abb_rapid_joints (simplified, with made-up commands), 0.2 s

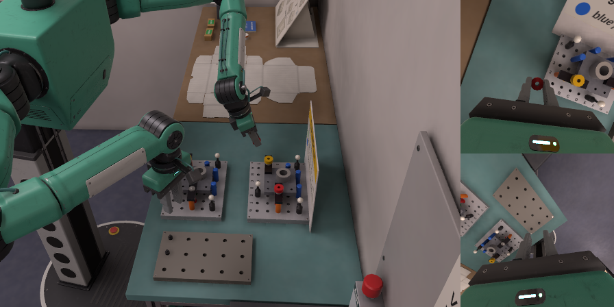R joints 93 63 -95 125 -91 87 -98, 464 -278 1105, 0 0 -100, -34 -94 0, 26. L joints 89 34 -118 110 55 -70 111, 569 165 954, 35 14 -93, 38 -93 0, 24. Torso joints 769. Camera 789 -939 1886, -20 72 -66, 97 24 -3
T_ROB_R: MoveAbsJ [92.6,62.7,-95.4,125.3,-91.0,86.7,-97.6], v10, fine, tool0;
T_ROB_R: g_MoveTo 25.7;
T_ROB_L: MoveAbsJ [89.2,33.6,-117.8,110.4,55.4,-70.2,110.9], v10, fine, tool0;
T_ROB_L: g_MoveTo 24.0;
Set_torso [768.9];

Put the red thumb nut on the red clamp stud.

T_ROB_R: MoveAbsJ [92.8,62.7,-95.2,125.4,-90.7,86.9,-97.7], v10, fine, tool0;
T_ROB_L: MoveAbsJ [87.8,26.3,-115.2,112.3,57.3,-78.0,123.3], v400, fine, tool0;
T_ROB_L: g_MoveTo 0.0;
Set_torso [766.5];
